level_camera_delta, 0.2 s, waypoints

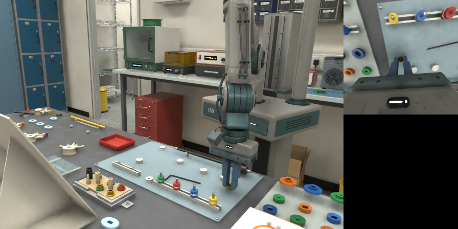R 158 361 647, 0 100 0, -78 0 62, 13. Camera 385, 0 27 96, 100 -2 0

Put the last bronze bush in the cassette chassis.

R483474500500500500487
